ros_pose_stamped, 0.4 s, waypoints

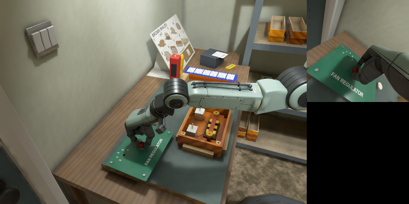R 188 669 77, 0 0 -100, 47 88 0, 7, tips 19 36 148, 21 72 150, 8 52 78, -13 50 69. Base. Camera -342 648 649, 80 -5 -60, -10 -99 -6
pose: {position: {x: 0.1878, y: 0.6694, z: 0.0769}, orientation: {x: 0.244, y: 0.970, z: 0.000, w: 0.002}}
gripper: {position: 0.0074}
thumb: {thumb_x: 0.0194, thumb_y: 0.0359, thumb_z: 0.1482}
index: {index_x: 0.0211, index_y: 0.0724, index_z: 0.1500}
middle: {middle_x: 0.0085, middle_y: 0.0524, middle_z: 0.0777}
ring: {ring_x: -0.0134, ring_y: 0.0500, ring_z: 0.0691}
base: {forward: 0.0000, left: 0.0000, turn_left: 0.000}

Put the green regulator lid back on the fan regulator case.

pose: {position: {x: 0.1960, y: 0.6450, z: 0.1409}, orientation: {x: 0.244, y: 0.970, z: 0.000, w: 0.001}}
gripper: {position: 0.0000}
thumb: {thumb_x: 0.0213, thumb_y: 0.0574, thumb_z: 0.1416}
index: {index_x: 0.0251, index_y: 0.0514, index_z: 0.1430}
middle: {middle_x: 0.0085, middle_y: 0.0529, middle_z: 0.0765}
ring: {ring_x: -0.0134, ring_y: 0.0504, ring_z: 0.0682}
base: {forward: 0.0002, left: 0.0000, turn_left: 0.000}
